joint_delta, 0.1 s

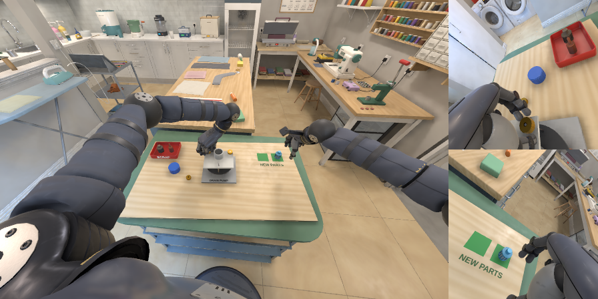R joints 81 25 -89 79 -124 58 -132, 667 -68 163, 0 0 -100, 97 26 0, 59, tips 14 9 124, 24 84 126, 6 83 125, -10 40 66, -21 39 59. L joints 91 28 -113 68 94 -107 172, 551 286 133, 0 0 -100, 69 -72 0, 27, tips 16 -26 124, 24 -68 126, 6 -68 125, -10 -40 66, -21 -39 59. Torso joints 794. Base. Head 22 46. Camera 125 30 647, 65 26 -72, 38 -93 0

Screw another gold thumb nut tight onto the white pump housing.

R500500500500500500500499t500500500i500500500m500501500r500500500l500500500 L502499499503493501489491t500496500i500506499m500503500r500500499l499500500
